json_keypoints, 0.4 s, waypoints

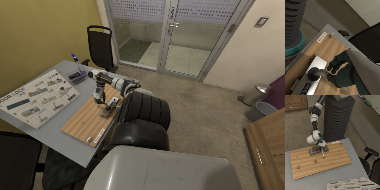R 376 -507 132, 0 0 -100, 25 97 0, 4, tips 15 37 124, 24 56 125, 6 56 125, -10 40 66, -21 39 59. Base. Head -83 51. Camera 0 -82 795, 7 -62 -78, -99 -12 0
{"arm": {"points": [375.9, -506.3, 252.2, 373.1, -517.9, 132.2, 379.0, -495.1, 132.2], "thumb": [15.0, 37.5, 124.2], "index": [23.9, 56.3, 125.1], "middle": [6.3, 55.8, 124.9], "ring": [-10.0, 40.0, 66.1], "little": [-21.0, 38.7, 59.2]}, "base": [0.0, 0.0, 0.000], "head": [-1.452, 0.886]}

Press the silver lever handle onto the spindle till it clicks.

{"arm": {"points": [376.5, -507.7, 252.1, 372.7, -532.3, 132.1, 385.1, -484.2, 132.1], "thumb": [15.0, 24.4, 124.2], "index": [23.9, 69.3, 125.1], "middle": [6.3, 69.8, 124.9], "ring": [-10.1, 39.9, 66.4], "little": [-21.0, 39.2, 58.2]}, "base": [0.1, -0.4, 0.000]}
